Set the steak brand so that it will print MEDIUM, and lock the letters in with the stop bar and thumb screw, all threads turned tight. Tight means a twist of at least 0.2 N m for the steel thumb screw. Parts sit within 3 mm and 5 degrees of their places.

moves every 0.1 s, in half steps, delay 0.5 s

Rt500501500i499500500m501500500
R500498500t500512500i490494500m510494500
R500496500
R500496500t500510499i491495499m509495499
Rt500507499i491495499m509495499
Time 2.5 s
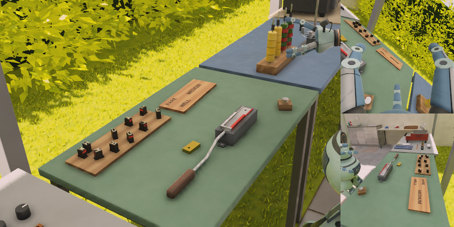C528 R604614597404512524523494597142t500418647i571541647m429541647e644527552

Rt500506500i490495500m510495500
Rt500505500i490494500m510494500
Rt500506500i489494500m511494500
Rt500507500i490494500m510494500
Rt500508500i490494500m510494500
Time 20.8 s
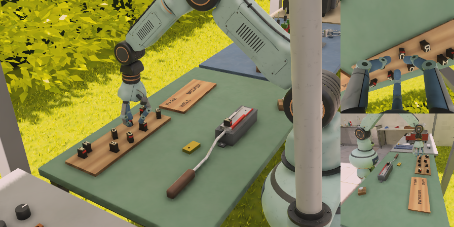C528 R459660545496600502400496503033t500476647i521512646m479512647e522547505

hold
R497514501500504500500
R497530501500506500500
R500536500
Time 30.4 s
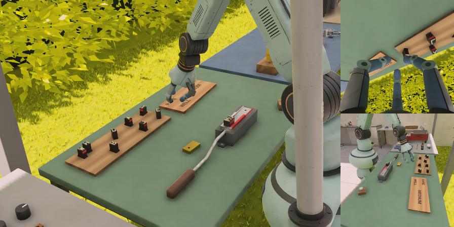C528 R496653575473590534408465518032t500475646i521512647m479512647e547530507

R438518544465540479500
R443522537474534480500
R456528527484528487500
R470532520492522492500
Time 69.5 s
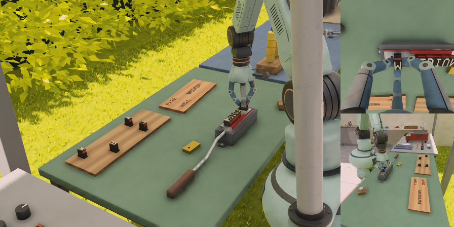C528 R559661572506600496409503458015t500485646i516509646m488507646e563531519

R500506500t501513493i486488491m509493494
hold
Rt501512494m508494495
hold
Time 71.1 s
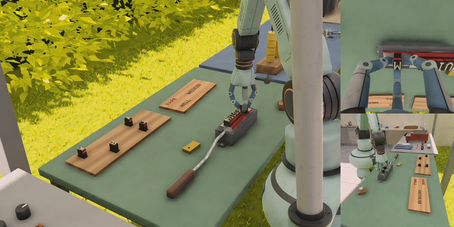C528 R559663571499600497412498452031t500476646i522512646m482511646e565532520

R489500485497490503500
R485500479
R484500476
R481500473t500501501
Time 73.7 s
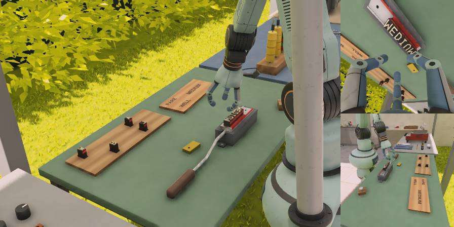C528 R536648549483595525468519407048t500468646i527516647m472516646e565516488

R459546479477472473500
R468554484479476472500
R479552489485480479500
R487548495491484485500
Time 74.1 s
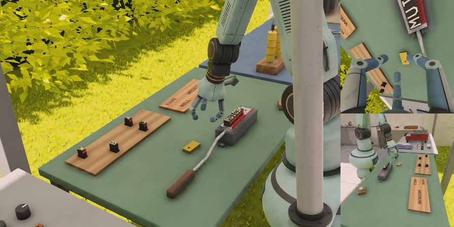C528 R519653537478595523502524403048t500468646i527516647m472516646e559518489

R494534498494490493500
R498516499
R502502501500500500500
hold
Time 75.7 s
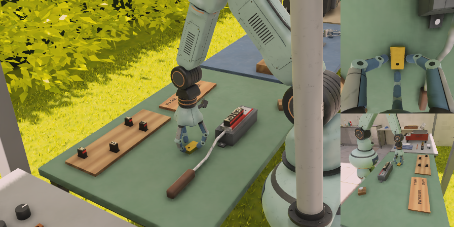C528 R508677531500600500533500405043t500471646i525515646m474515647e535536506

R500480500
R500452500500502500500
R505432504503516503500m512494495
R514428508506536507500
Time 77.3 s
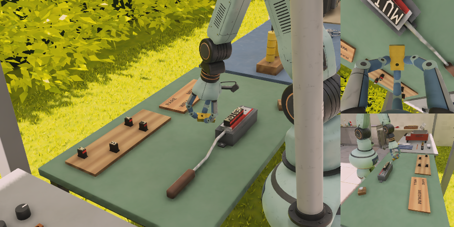C528 R520654541483597519452509413031t500475646i521512646m482510645e558519492

R542494535494564510500
R543496533494564510500
R543496533493564512500
R544498536491566511500
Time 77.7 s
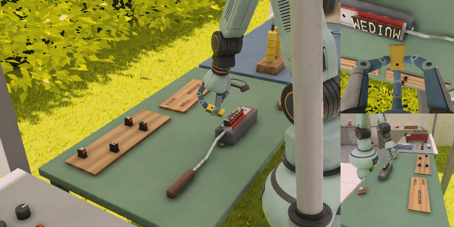C528 R529650548484596523416499445031t500475646i521512646m482510645e562518491

R544500536488564508500
R544502536484564506500i485486491m509495496
R545502538481564505500
R545504538476560501500
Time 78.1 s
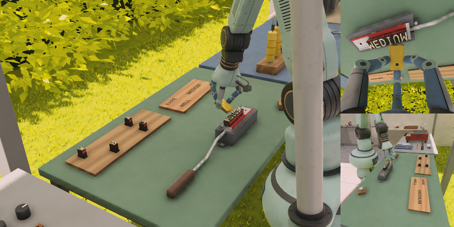C528 R538649555487596524401489490031t500475646i521511646m482510645e564518493

R547510539472560499500
R548514542473558497500t501514494m508495497
R545522538477554497500
R536532532484550498500
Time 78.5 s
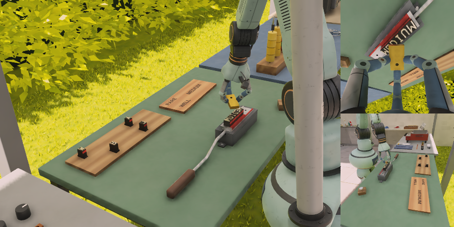C528 R548649563491597521409483539031t500475646i521511646m482510645e566520498

R524540521490536498500
R510546508496516498500
R502534501t501515494i484485490m507495497
R501514498
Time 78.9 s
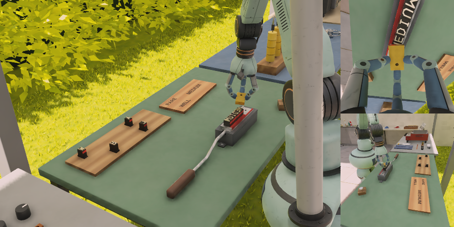C528 R558652571496600504436495576031t500475646i521511646m482510645e567525510

hold
hold
R498500499
R494506498500502500500
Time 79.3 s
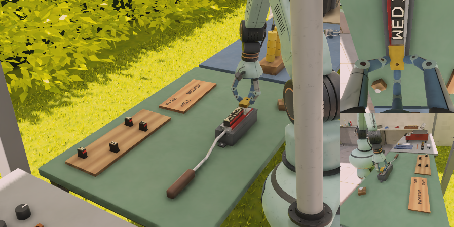C528 R564660576497600496458503591031t500475646i521511646m482510645e568532521

R491512496500506500500
R493510495t501515493m506495497
R495506496
R497504497
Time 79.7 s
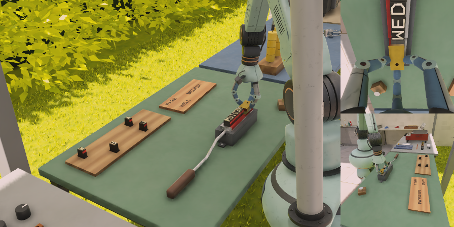C528 R564662576497600496458503591031t500475646i521511646m482510645e568533522

R497504497t501514494
R499504497
R498504499t501514494m505496497
hold
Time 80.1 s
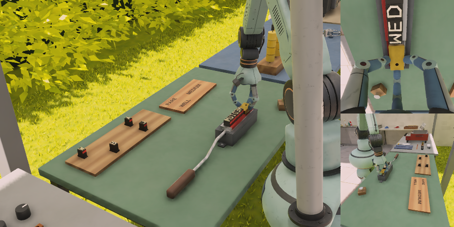C528 R562664575497600496460503592031t500475646i521511646m482510645e567534523

R500500500
hold
hold
Rt501507497i492492495m503498499
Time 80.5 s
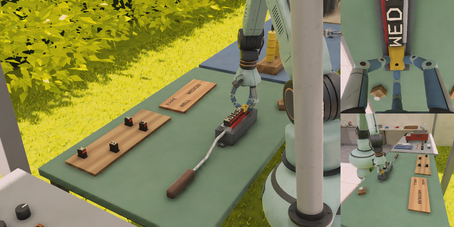C528 R562665574497600496460502592031t500474646i521511645m481510645e567534523

R500498500t500501500i499500500m501500500
Rt500498500i502501500m498501500
Rt500496500i503502500m496502500
Ri503501500
hold
Ri503502500m496503500
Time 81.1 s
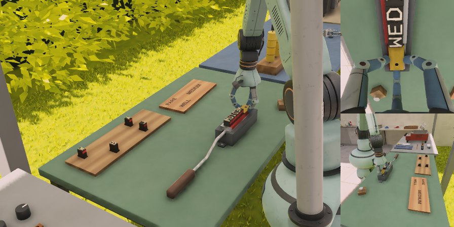C528 R562666574497600496460502592032t500473646i521511645m481510645e567534524

Rm496503501
Rt500499501i502502501m496503502
Rm498502501
R500494500i501501501
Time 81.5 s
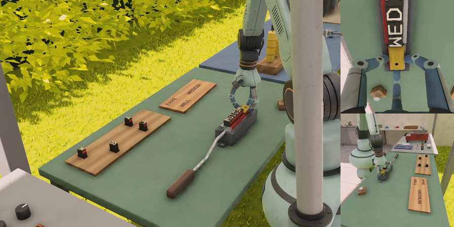C528 R562666574497600496460502592039t500470646i524513646m478511645e567534523

R500472500m499501500
R502446501500498500500t500505500i495498500m504498500
R515436506511488500500
R529436514524476499500t500505500i495498500m504498500
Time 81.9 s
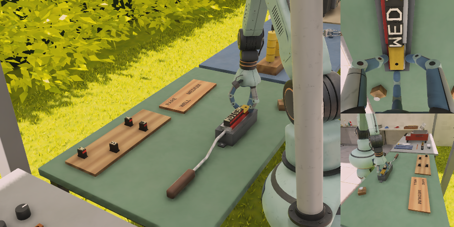C528 R562666574497600496460502592046t500469646i527515646m473514646e567534523

R544452520536466498500t500502499i497499499
R553472524543460496500t500507498i492495497m508496497
R559486529539456490500t500503499i497498499m503498499
R566490534529452482500t500506498i493496497m507496497
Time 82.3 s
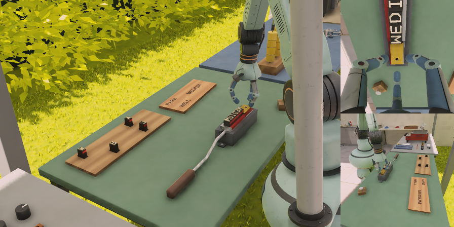C528 R562658575497600497459501591043t500471647i525515647m474514646e567531520

R571498538516448478500t500497502i503502502m497502502
R571506538506444476500t500497502i504502502m497502502
R572514541500444474500
R570518540495446476500t500499500
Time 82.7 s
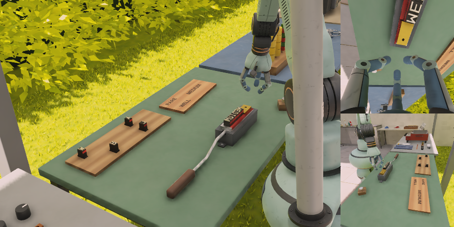C528 R572649580496597523437480575029t500477645i519511645m480511645e572523508

R564524538482448482500
R557532535466452488500
R549538529462460493500
R536540522466470499500
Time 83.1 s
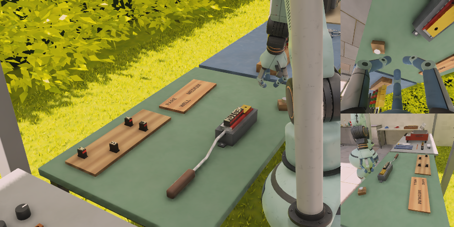C528 R587649589500594533411485542032t500476647i520512646m479512646e576524510

R522542514476476501500
R512540507485482500500
R503524503494490500500
hold
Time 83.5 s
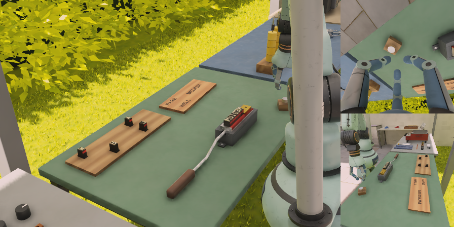C528 R601655596501599516400500507033t500475647i521512647m479512647e583531523

hold
R501500498
hold
hold
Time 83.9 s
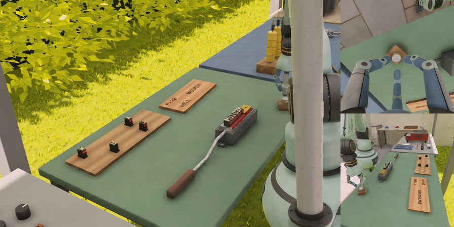C528 R605663598500600500400500490033t500475647i521512647m479512647e588543535

hold
hold
hold
R500514504500496500500
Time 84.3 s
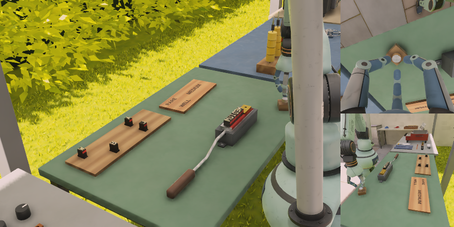C528 R605664598500600500401500490033t500475647i521512647m479512647e588543535

R502526505500492500500
R500534504500494500500
R499534502t500506500i495497500m505497500
R500526500t500502499i498499499m502499499
R500516500t500506498i492495497m508496497
Rt500505500i496498500m504498500
R500502500t500503501i500500501m502499501
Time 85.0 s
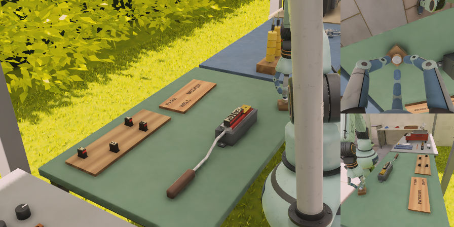C528 R605666599500600500401500487033t500475647i521512647m479512647e588545537

Rt500499500i498499500m501499500
Rt500504497i491495495m508495495
R500496500t500507496i489494494m510494494
R500472500
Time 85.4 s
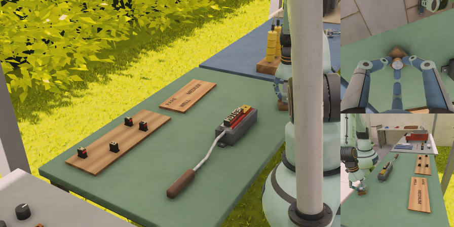C528 R605672599500600500401500486025t500479646i518510646m482510646e589548539

R499446497503496499500i491496496m509496496
R490430492512486496500
R482426486524474495500t500507497i490495495m510495495
R467436480535464493500t500508496i488494494m512494494
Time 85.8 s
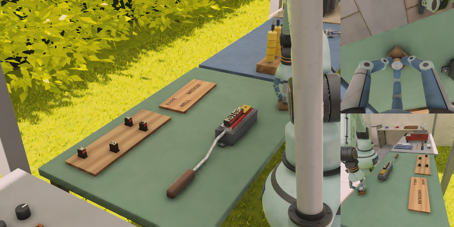C528 R605672599500600500401500486021t500481646i516509646m484509646e589548539

R453448472541458491500t500510496i487493493m513493493
R444460464531454487500i486493493
R439466459519450486500
R432474461507446488500
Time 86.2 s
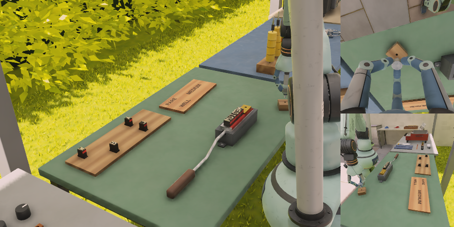C528 R604661598501600507402503479021t500481645i516509645m484509645e587541533

R428482459501444487500m514493493
R426490458495444487500
R426494458488446488500
R430500464473450491500
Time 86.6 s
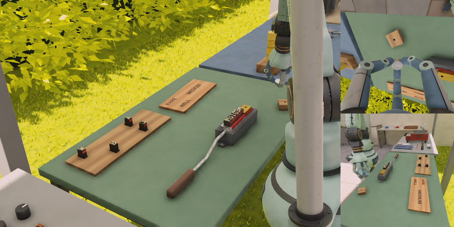C528 R594650592503595532414519452020t500482645i516509645m484509645e580527516

R437508469462456493500
R446516473462464493500
R454524476466470492500
R469534485478480495500
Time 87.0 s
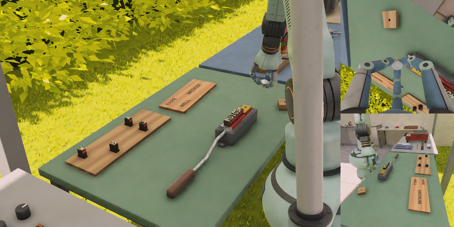C528 R578646583499595532443526422020t500482645i516509645m484509645e574522506

R482540492489488500500
R494526498
R500508500500498500500
hold
